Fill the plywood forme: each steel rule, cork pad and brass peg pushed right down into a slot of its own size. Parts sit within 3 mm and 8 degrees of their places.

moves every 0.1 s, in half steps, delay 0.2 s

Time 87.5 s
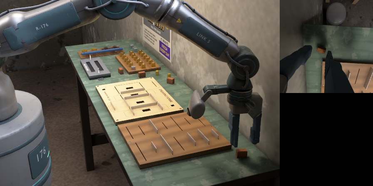C525 R564658489500600500400500492043e481545491

R497532504500514500500
R497538504500510500500
R500530500
R502518498
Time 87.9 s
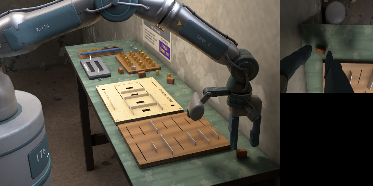C525 R564662490500600500400500498043e483548491

R502510498
R502504500
hold
R498496500
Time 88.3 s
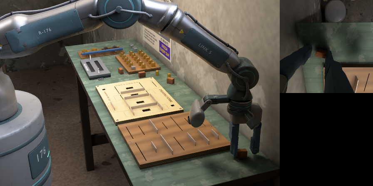C525 R565667490500600500400500499043e484551491

R496496499500500500460
R498496500500500500460
R498498500500500500460
R498498500500500500469
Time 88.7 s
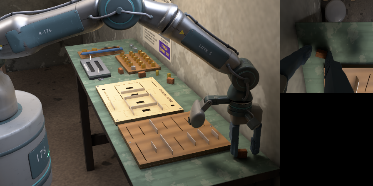C525 R565667490500600500400500499040e484551491

hold
hold
R498484500
R498470500
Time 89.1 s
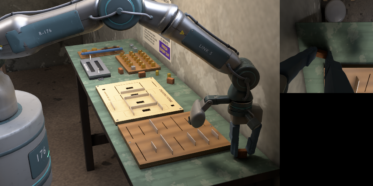C525 R565667490500600500400500499029e484551491

R498458502
R493458505
R483466515500498500500
R466476530500496500500
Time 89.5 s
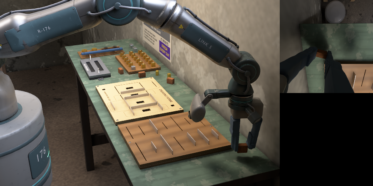C525 R565660490500600500400500499029e482547491

R442484556500494500500
R422484579500492502500
R409486591500490502500
R405488594502488502500
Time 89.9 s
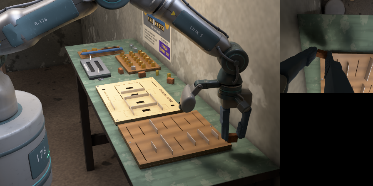C525 R555656501500600500400500495029e477535497

R403490593502488502500
R405490594502488502500
R405492594500488502500
R405496594500488502500
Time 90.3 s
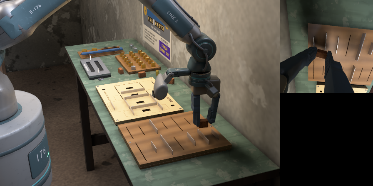C525 R538654518500600500401500487029e470525505

R402498595502488502500
R405498594502490502500
R405500594502490502500
R405504592502488502500
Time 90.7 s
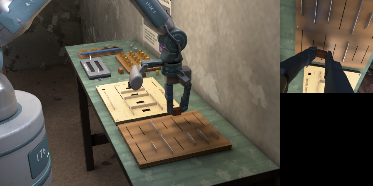C525 R518654539499600499402499479029e461517517

R415506581502490500500
R430506566502492500500
R455510542502494502500
R475514522
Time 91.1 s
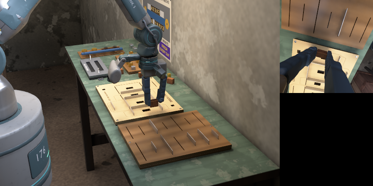C525 R499656559500600499404499471029e451513531

R491518506
R496518501
R498510498
hold
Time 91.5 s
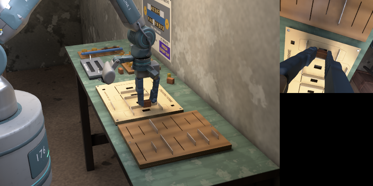C525 R496659562498600500405498470029e451515533

hold
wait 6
R498500498
R498504498
R496508499500498500500
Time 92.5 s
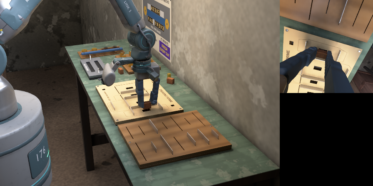C525 R496660562498600500405498470029e452516534

R496508501
R496508501
R496508501
R498508500
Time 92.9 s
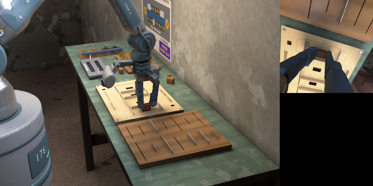C525 R495662562498600499405498469029e452517534

R498510500
R498508498
hold
hold
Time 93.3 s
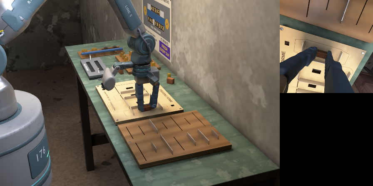C525 R495665562498600500405498469029e453519535

hold
R498498498500500500510
R498498500500500500508
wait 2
R498498498
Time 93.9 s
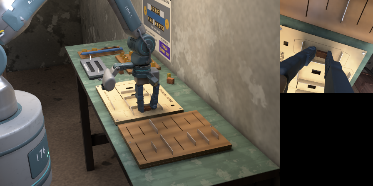C525 R495665562498600499405498469037e454519535

R496498497
hold
hold
R496486497
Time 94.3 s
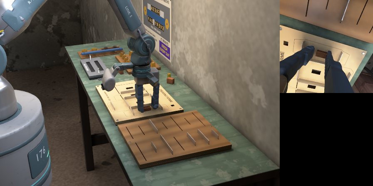C525 R495665562498600500405498469037e454519535

R494476497
R497468495498500498500
R498468487494500497476
R503470464483500495500
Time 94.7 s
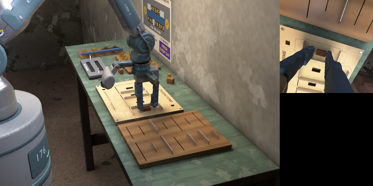C525 R495662562498600499405498469037e453518534

R508476436469500492500
R512478405454498487500
R517478381442498483500
R519476371437498480500
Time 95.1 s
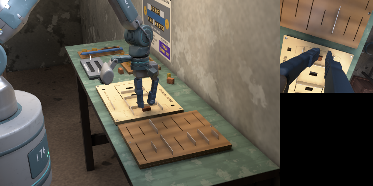C525 R496657553503599484405497469013e450514533

R519478369435498479500
R519480369433498479500
R519480369433498479500
R519484371433498479500
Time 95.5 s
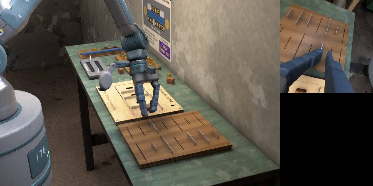C525 R500652523516578439405495469013e452518537

R516486375435498479500
R512492392445498481500
R510496416456498485500
R504506448471498490500
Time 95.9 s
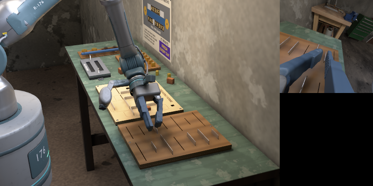C525 R504650498525543413405495470013e461532539

R501516474485500495500
R498522491
R496522497498500500500
R496514497
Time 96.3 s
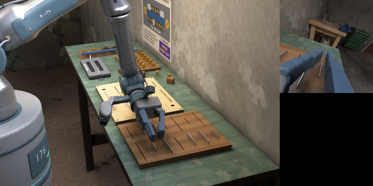C525 R505652492527530408405494470013e466540539

hold
hold
hold
R498508500
R498518498498500502500
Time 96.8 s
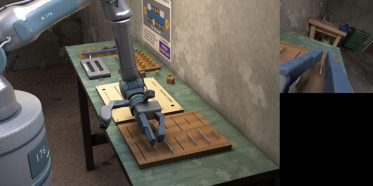C525 R505655491527529408405494470013e467544540

R500522498
R500518498
R498514500
R498508500
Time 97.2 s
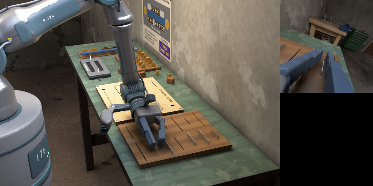C525 R505659491527528408405493470013e469548541

hold
hold
R498500498
hold
hold
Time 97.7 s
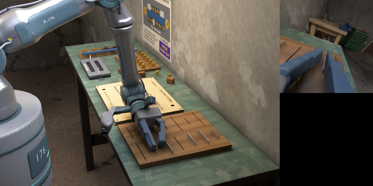C525 R505660492527529408405494470012e469549541

R500500500
R502500500500500502488
hold
R502498500500500500500
hold
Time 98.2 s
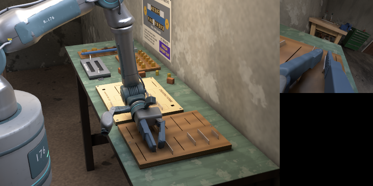C525 R505660492527529408405493470010e469549541

hold
hold
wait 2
R498486498
R498472498
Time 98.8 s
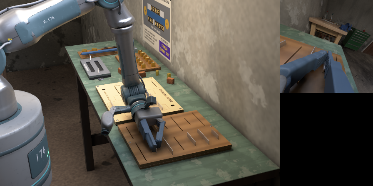C525 R505660492527529408405493470001e469549541

R498456500
R498450500
R498458498
R496470497
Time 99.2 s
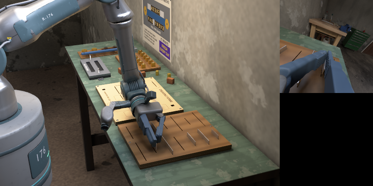C525 R506653492527529408405493469001e467542540

R498484498
hold
hold
hold
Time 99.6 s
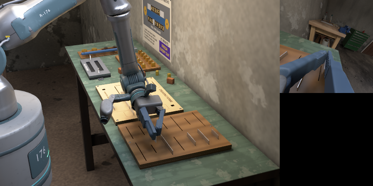C525 R506650492527529408405493470001e466539539

B499503500
B495512500
B489524500
B484537499
B480547499
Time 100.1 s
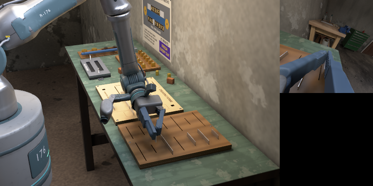C525 R505650493527529408405493470001e465539541

B477554499
B475558500
B474558499
B475556499
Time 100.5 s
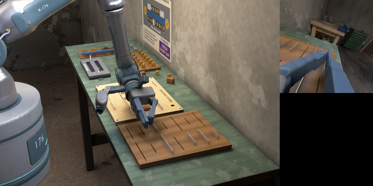C525 R499650512527529408405493470001e460539560

B478550499
B482541500
B487530500
B493517500
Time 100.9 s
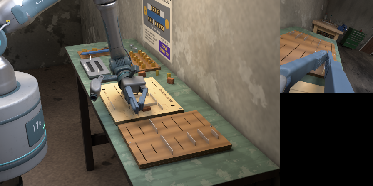C525 R491650539527529408405493470001e451539588

hold
hold
hold
hold
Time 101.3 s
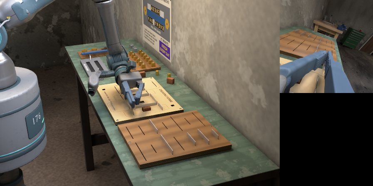C525 R489650545527529408405493470001e450539592

hold
hold
hold
R499498506
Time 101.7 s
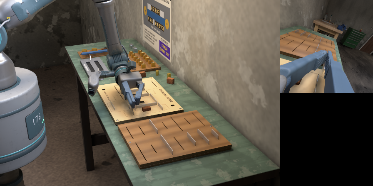C525 R489650545527529408405493470001e450539592

R502498521
R510498553502500498500
R518498585504500499500
R525500613506500499500
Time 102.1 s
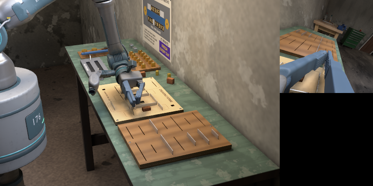C525 R490650548527529408405493470001e449540593

R529500628506500499500
R529502634506498499500
R528502630506498499500
R526502611506498499500
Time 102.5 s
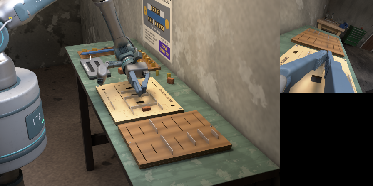C525 R497650576526533409405495471001e444546606

R520502587506498499500
R513508551
R506514522
R501522504
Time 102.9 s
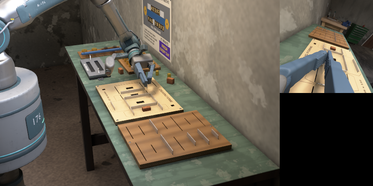C525 R502652595527536411405496470001e441553613

R498522500
R498514498
R498504498
hold
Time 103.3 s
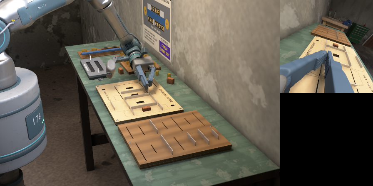C525 R502656596527535411405496469001e442558614

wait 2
R498502498
R496506497
R496508497
R498506498
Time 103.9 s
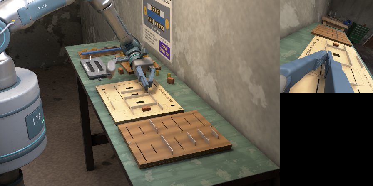C525 R502657596527536411405497469001e442559614

R500504498
R502500500
R502498500
R504498501
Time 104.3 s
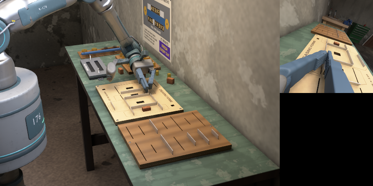C525 R502659596527536411405496469001e442560614

R503498496
R500498492
R498500491496500499500
R494502497490500498500
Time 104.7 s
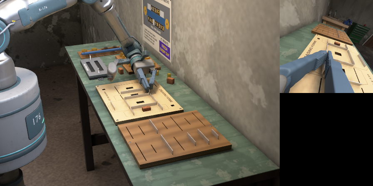C525 R503659596527536411405496470001e442560614

R494506501491500496500
R496506501493500497500
R496502499494500497500
hold
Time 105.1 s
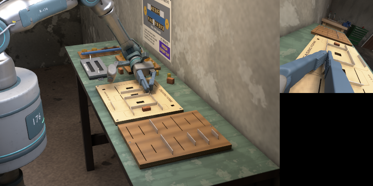C525 R503660596528531409405496470001e442565615

R496498497500500500500
hold
R496498497500500500510
R496498497500500500507
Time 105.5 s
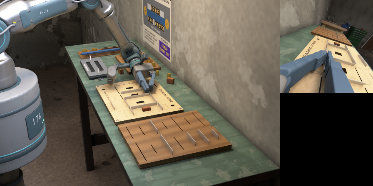C525 R503661596528529408405497470001e442566615

hold
hold
hold
hold
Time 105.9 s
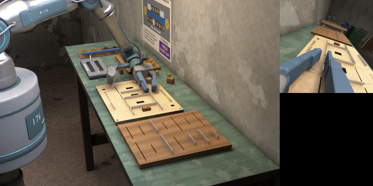C525 R502661596528529408405496469013e442566616

R496484497
R494474497
R497468495
R502472488
R516476468
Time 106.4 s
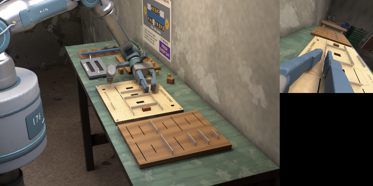C525 R502658596528529408405496469013e442563615

R531484443
R549488416
R560490398500500502500
R564490388
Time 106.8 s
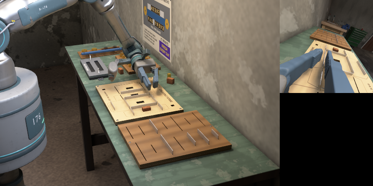C525 R507654587528529409405496470013e446558609

R564492388
R566492388
R567494386
R567496386
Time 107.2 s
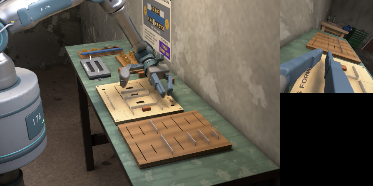C525 R520653564528529408405495470013e456556594

R567498386
R567500386500500500500
R567502386
R566502388
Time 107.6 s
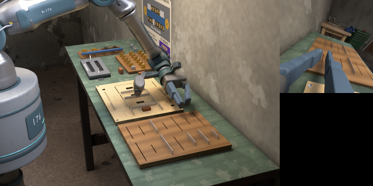C525 R534653541527529408405495470013e464558578

R566504390500498500500
R560504399
R549504414
R533500445498498500500
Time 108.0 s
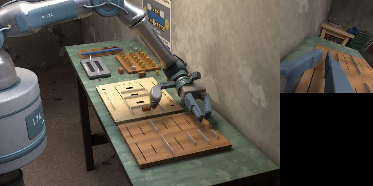C525 R548654517527530408405494471013e469564563

R515500472
R506498491
hold
hold
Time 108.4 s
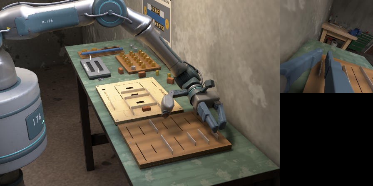C525 R554655507527529408405494470013e470568558

hold
hold
hold
R496498501
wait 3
